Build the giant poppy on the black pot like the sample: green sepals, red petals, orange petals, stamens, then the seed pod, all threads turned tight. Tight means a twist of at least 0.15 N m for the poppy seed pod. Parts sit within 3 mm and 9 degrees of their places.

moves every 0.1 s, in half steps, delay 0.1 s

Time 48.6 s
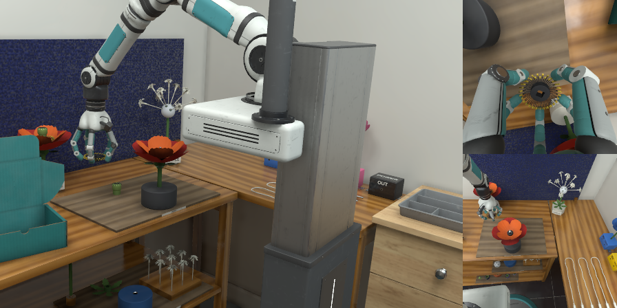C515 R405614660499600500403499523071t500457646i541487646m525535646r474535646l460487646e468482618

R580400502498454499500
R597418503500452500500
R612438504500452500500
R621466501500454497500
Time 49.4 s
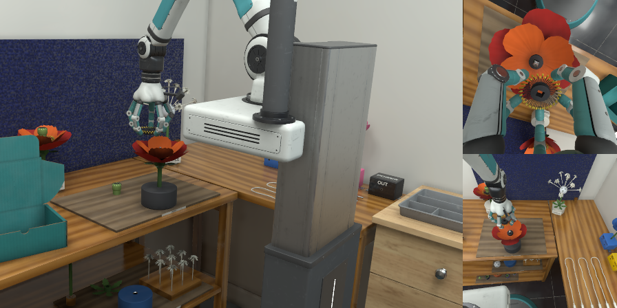C515 R449598660499600499408499460071t500457646i541487646m525535646r474535646l460487646e495457614

R537534499501488498500
R518520499
hold
R504498498500500500500
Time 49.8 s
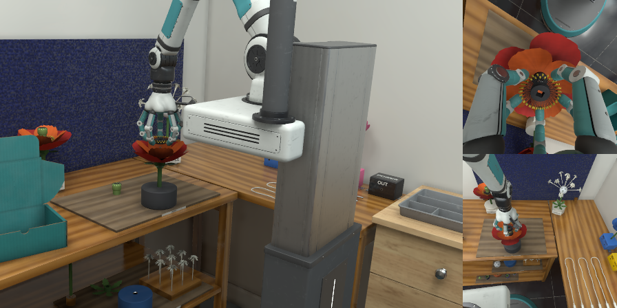C515 R454603660500600500411500455071t500457646i541487646m525535646r474535646l460487646e495458616

hold
hold
R502510501
R503522502
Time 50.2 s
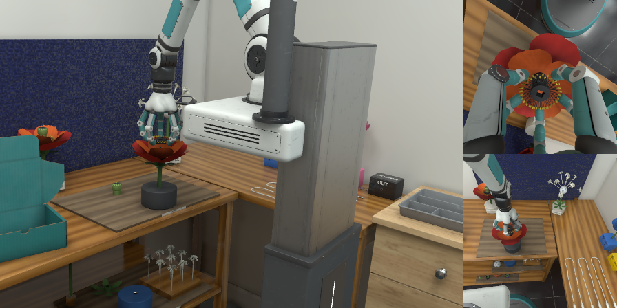C515 R454604660500600500411500455071t500457646i541487646m525535646r474535646l460487646e494459616

R504522501
R503518500t500503499i497501499m497497499r503497499l502502499
R501516498t500501500i499500500m499499500r501499500l501501500
R501514498t500499500i501500500m501500500r500501500l500499500
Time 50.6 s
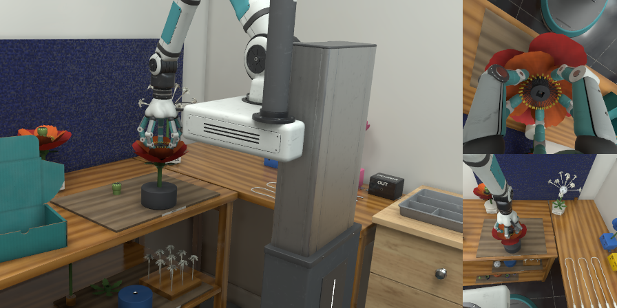C515 R454609660500600500411500455071t500457646i541487646m525535646r474536646l460487646e492461619

R503508500m501501500l499499500
Rt500499500i501500500r499501500
Rt500498500i502499500m500501500r499501500l499500500
Rt500496500i504498500m502503500r498503500l496499500
R503496500t500494500i506498500m503504500r497504500l495498500
